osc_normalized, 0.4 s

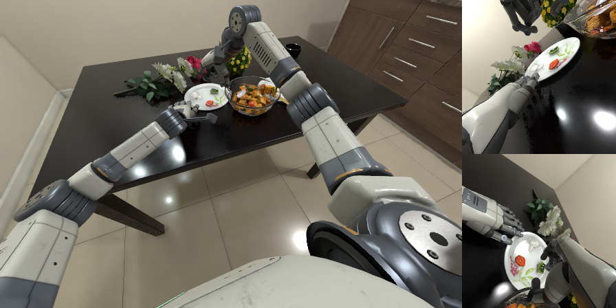R 625 -155 839, 10 -11 -99, 74 67 0, 23, tips 17 20 107, 16 74 107, 6 43 74, -10 41 65, -22 40 59. L 574 -23 721, 27 -5 -96, -95 16 -27, 30, tips 55 -104 74, 27 -143 97, 4 -153 102, -17 -145 97, -40 -122 85. Camera 108 -25 1146, 55 -20 -81, -34 -94 0

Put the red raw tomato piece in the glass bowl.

[0.093, 0.182, -0.186, 0.014, 0.004, -0.028, 0.52, 0.000, 0.000, 0.000, 0.000, 0.000, 0.000, 0.000, 0.000, 0.000, 0.000, -0.006, 0.002, 0.002, -0.004, 0.007, 0.000, 0.001, 0.000, 0.000, 0.000, 0.000, 0.43, 0.000, 0.000, 0.000, -0.006, -0.005, -0.001, 0.000, 0.000, 0.000, 0.000, 0.000, 0.000, 0.000, 0.000, 0.000]
